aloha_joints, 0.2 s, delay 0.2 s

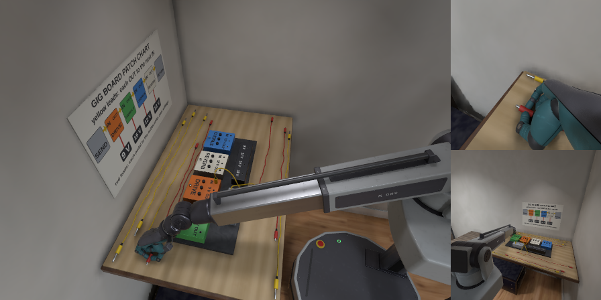R joints -21 73 290 18 -33 9, 836 366 3, -5 39 -92, 99 13 0, 0, tips 19 37 102, 19 58 102, 7 32 74, -8 28 68, -17 31 59. Torso joints 695. Base. Camera 468 597 902, 24 -65 -72, -94 -34 -1
[-0.359, 1.276, 0.290, 0.317, -0.572, 0.157, 0.00, 0.019, 0.037, 0.102, 0.019, 0.058, 0.102, 0.007, 0.032, 0.074, -0.008, 0.028, 0.068, -0.017, 0.031, 0.059, 0.695, 0.000, 0.000, 0.000]

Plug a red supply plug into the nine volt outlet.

[-0.359, 1.275, 0.290, 0.320, -0.568, 0.153, 0.00, 0.019, 0.048, 0.098, 0.021, 0.048, 0.097, 0.007, 0.033, 0.070, -0.008, 0.029, 0.063, -0.016, 0.031, 0.058, 0.694, 0.000, 0.000, 0.000]
